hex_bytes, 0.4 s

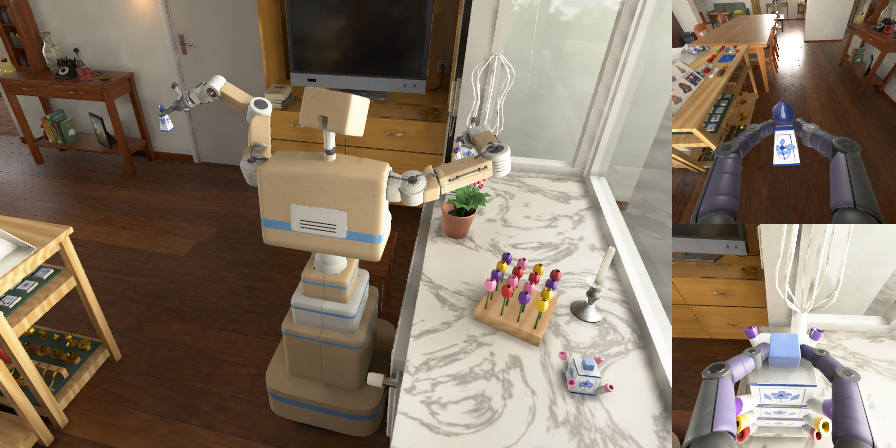R 564 815 1813, 25 43 87, 96 0 -27, 29, tips 0 -23 146, 0 23 146. L -751 678 1856, -87 43 23, 25 -1 97, 16, tips 0 17 145, 0 -15 146. Base. Camera 1110, -1 56 83, 100 2 0

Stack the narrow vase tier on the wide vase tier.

800800800800800800A8E800780805800878806800800800800800800FE8800800800800800800800800800
